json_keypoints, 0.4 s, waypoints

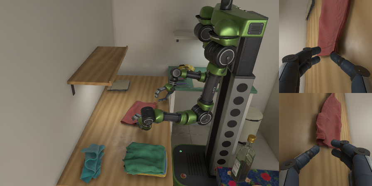R 378 -95 55, 73 46 -51, 57 0 82, 24, tips 0 -22 145, 12 20 147, -12 20 146. L 518 208 59, 51 -73 -46, -50 19 -85, 21, tips 0 19 145, 12 -18 146, -12 -19 146. Base. Camera 395 1255 891, 8 -86 -51, -100 -9 -1
{"right": {"points": [290.5, -150.8, 115.7, 365.0, -95.2, 36.6, 390.5, -95.4, 73.1], "thumb": [0.0, -21.6, 145.4], "index": [11.5, 20.1, 146.5], "middle": [-11.5, 19.8, 146.4]}, "left": {"points": [456.4, 294.7, 114.0, 507.6, 211.3, 41.7, 527.7, 203.7, 76.1], "thumb": [0.0, 19.3, 145.2], "index": [11.5, -18.0, 146.4], "middle": [-11.5, -18.5, 146.2]}, "base": [0.0, 0.0, 0.000]}

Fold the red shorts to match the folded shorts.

{"right": {"points": [287.3, -152.7, 207.8, 361.6, -97.1, 128.5, 387.6, -97.3, 165.5], "thumb": [0.0, -21.5, 145.4], "index": [11.5, 20.2, 146.5], "middle": [-11.5, 20.1, 146.4]}, "left": {"points": [454.2, 298.6, 205.8, 505.3, 215.2, 133.4, 525.5, 207.5, 167.9], "thumb": [0.0, 19.8, 145.0], "index": [11.5, -18.4, 146.2], "middle": [-11.5, -18.8, 146.1]}, "base": [0.0, 0.1, 0.000]}
